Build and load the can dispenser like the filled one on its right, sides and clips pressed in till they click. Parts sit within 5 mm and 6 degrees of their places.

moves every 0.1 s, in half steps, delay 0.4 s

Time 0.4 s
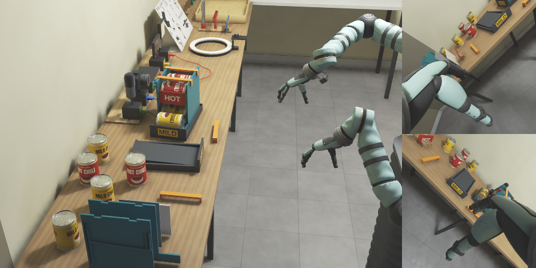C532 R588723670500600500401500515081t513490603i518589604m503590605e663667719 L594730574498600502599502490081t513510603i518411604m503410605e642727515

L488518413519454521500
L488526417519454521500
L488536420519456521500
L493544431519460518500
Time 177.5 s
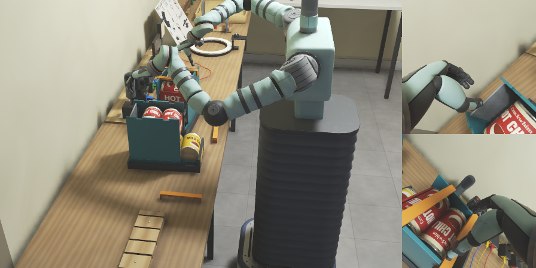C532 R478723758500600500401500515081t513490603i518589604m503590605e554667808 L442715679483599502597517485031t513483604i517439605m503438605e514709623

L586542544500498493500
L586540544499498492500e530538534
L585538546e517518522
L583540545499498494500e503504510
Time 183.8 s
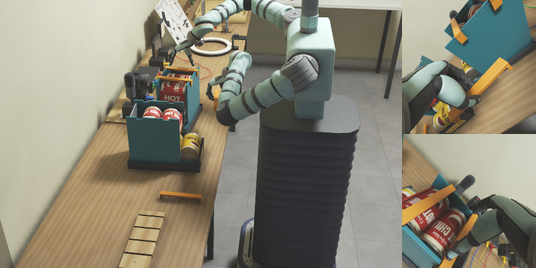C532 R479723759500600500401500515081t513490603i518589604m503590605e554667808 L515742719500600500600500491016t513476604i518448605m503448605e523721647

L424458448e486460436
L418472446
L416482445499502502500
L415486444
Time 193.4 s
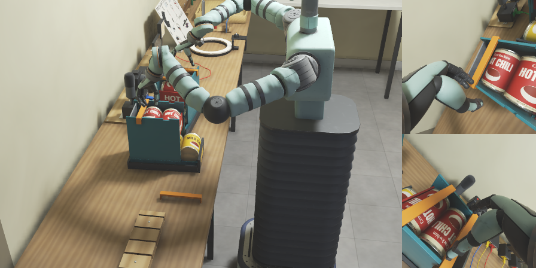C532 R478723758500600500401500515081t513490603i518589604m503590605e554668808 L454719655518597483586476456033t513484604i518438605m503438605e514694602

L545560424516554492500
L544564428519552494500
L544566431521548498500
L544568435524546505500
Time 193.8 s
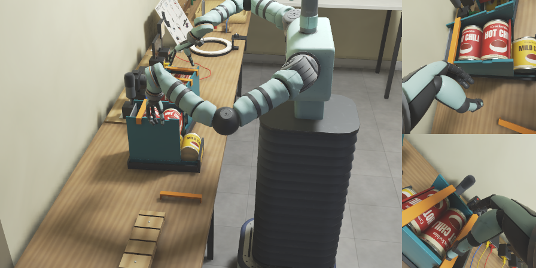C532 R478723758500600500401500515081t513490603i518589604m503590605e554668808 L462728637524594474556465425033t513484604i518438605m503438605e522699591

L543572440523542509500
L538576446523538512500e548554498
L534580453522534513500
L527576465516524512500
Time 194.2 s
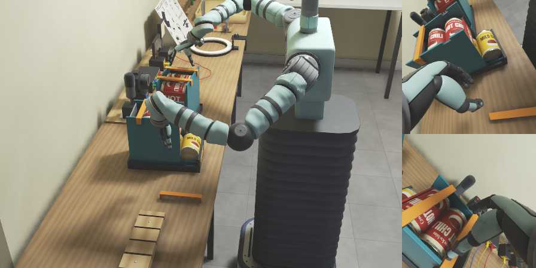C532 R478723758500600500401500515081t513490603i518589604m503590605e554667808 L472743621518596480521476405033t513484604i518438605m503438605e533709583

L519566477510516510500
L511548488
L505530496500504503500
L503512500
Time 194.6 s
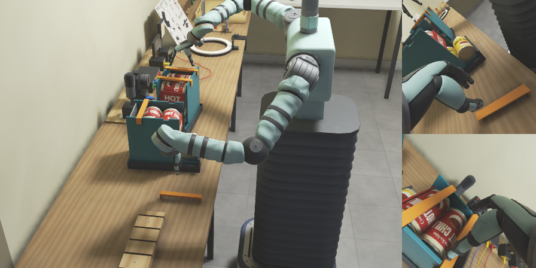C532 R479723758500600500401500515081t513490603i518589604m503590605e554668808 L480760609506600495493495400033t513484604i518438605m503438605e544720581

hold
hold
hold
hold
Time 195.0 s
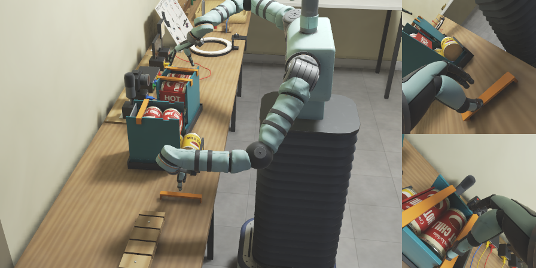C532 R478723758500600500401500515081t513490603i518589604m503590605e554668808 L482772606501600500485500401033t513484604i518438605m503438605e547726583

L500498503
hold
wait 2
L500510503
L497524505500500503500
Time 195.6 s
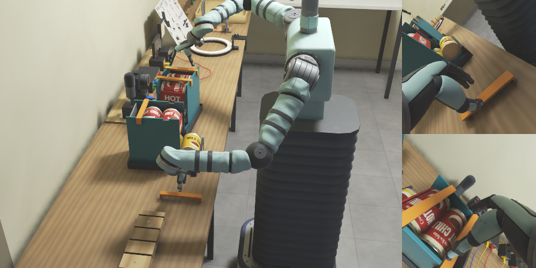C532 R478723758500600500401500515081t513490603i518589604m503590605e554668808 L482773606501600500485500401033t513484604i518438605m503438605e547726584

L498534503
L500538500
L502530501
L502518501
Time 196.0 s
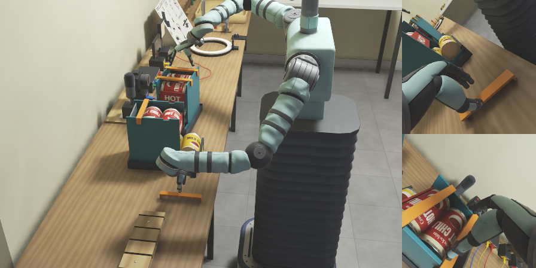C532 R478723758500600500401500515081t513490603i518589604m503590605e554668808 L481775606501600500485500401033t513484604i518438605m503438605e547726585

L502508501
hold
hold
L503496500t500497500i500503500m500502500
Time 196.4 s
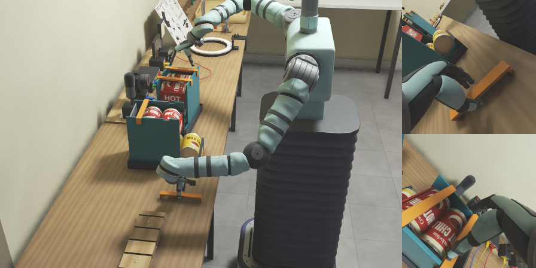C532 R478723758500600500401500515081t513490603i518589604m503590605e554668808 L481783606500600500485500401033t513484604i518438605m503438605e546729588

Lt500495500i500506500m500504500
Lm500504500
Lt500496500i500506500m500504500
Lt500497500i500506499m500504500
Lt500497500i500506499m500504500
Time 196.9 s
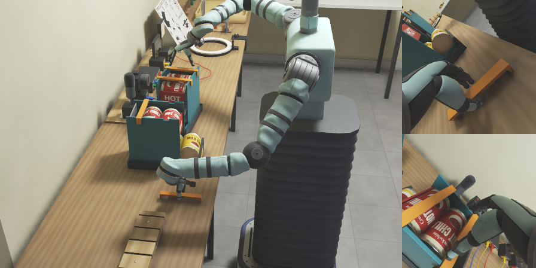C532 R478723758500600500401500515081t513490603i518589604m503590605e554668808 L481784606500600500485500401033t513483604i518438605m503438605e546729589

Lt500497500i500505500m500504500
Lt500501500i500499500m500504500
Lm500504500
Lm500504500
